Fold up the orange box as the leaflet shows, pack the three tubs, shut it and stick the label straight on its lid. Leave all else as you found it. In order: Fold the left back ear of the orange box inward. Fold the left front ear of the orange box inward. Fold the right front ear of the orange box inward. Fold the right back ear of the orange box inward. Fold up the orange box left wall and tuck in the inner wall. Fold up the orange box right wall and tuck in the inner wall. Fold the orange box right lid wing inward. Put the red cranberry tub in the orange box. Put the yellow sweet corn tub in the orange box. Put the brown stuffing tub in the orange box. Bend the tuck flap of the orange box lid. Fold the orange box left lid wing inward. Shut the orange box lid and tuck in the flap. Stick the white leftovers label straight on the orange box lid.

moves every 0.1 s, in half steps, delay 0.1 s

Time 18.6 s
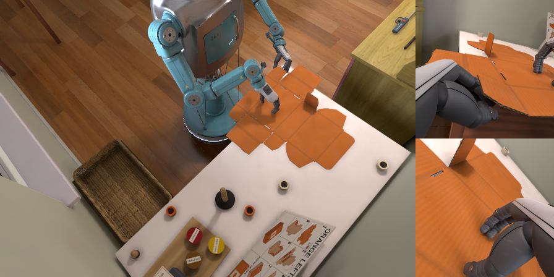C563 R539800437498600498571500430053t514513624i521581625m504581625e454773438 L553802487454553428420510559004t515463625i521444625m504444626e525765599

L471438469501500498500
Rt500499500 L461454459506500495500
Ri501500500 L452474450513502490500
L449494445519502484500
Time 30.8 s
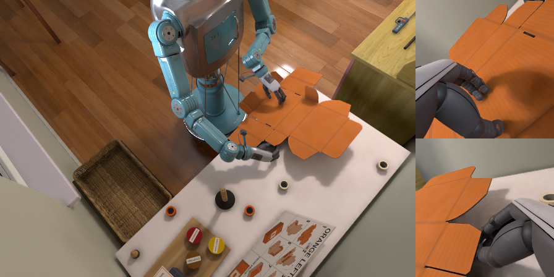C563 R541798382558553562573500432005t515537624i521556625m504557625e446763419 L546800445519597485430524568049t515482624i521416625m504419625e542776537

R506500502 L506520499525500523500
R505500504 L506520499525500523500
R505498506 L504522501526500522500
R516488522500502500500 L500520503519500514500
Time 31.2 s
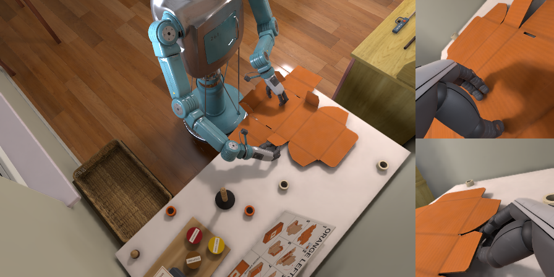C563 R542798383558553562573500432005t515537624i521557626m504557625e446764419 L547800444502600502428500570049t515482624i521417625m504419625e543774530

R529478539498504499500i500499500 L498520506
R533474549494506501500
R535476553489508504500
R541486553480508510500
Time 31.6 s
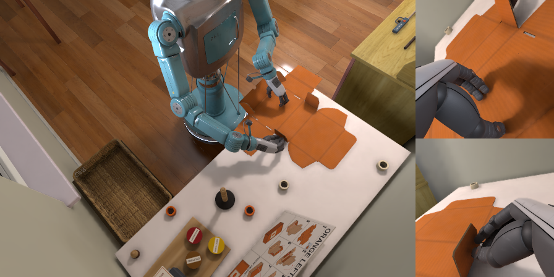C563 R548793392560557557570498429005t515537624i521556626m504557625e443767423 L547800444502600503428500570052t515485624i521417625m504419625e543773529

R545500553475508514500i500499499
R543520549476508512500
R537534540478508509500
R522528524i500501500
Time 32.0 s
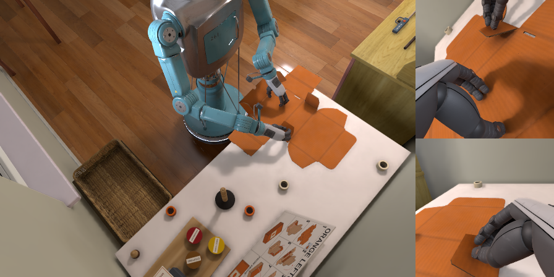C563 R556796402558570543566491426004t515537624i521555625m504556625e446770429 L547800444502600503428500570052t515485624i521417625m504419625e543773529

R510514507496502502500
R501506498499500502500i500501501
Rm500501501
hold
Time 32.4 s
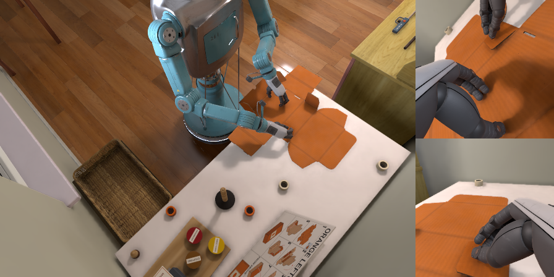C563 R557797403557571540566489425004t515537624i521557626m504555624e447771430 L547800444502600503428500570052t515485624i521417625m504419625e543773529

R490488487495490506500t500494500i500506500m500509502
R475458467488476516500t500491500i500509499m500514501
R469436455481462519500i500508500m500513501
R468436459477452518500i500504500m500505500
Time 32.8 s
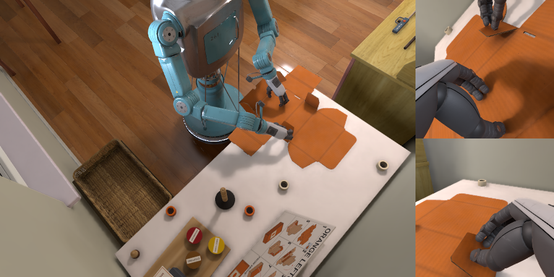C563 R552789397542581542580490441023t515529624i521565625m504569626e446765420 L547800444502600503428500570052t515485624i521417625m504419625e543773529

R474448471474446515500m500499499 Lm500499500
R482460484472440511500m500497499 Lt500504500i500501500m500498500
R488470493471434509500 L498514506t500505500i500500501m500497500
R489474494472432507500 L498504506t500506500i500499500
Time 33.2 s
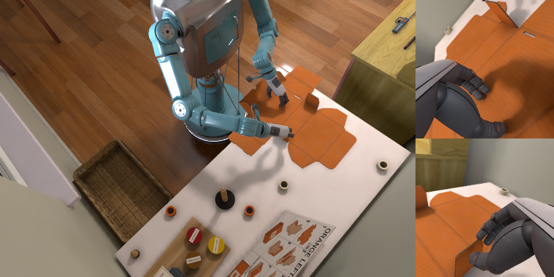C563 R547782394520590538597488477023t515528624i521565625m504566625e451753410 L547800444502600503428499570055t515487624i521416625m504418625e543773529

R491478498473432503500m500499500 L499492504m500498500
R495488504476432495500 L502480501i500501500
R501498508480432490500 L494478488499508504500t500498500
R503504510481432489500 L480490470496518505500t500492500i500504500m500502500
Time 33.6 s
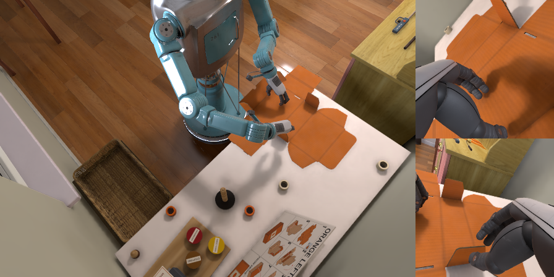C563 R546779394505596527593486534022t515528624i521565625m504565625e461743407 L546797443500600504431497572059t515489624i521416625m504416625e544772527

R503506510481430486500 L470500456495526506500t500497500i500503500
R503504510481430486500 L468504449494528508500t500495500i500504500
R501504508486446489500 L474510461495522506500t500502500i500501500
R501502506492472494500 L487516483496512505500
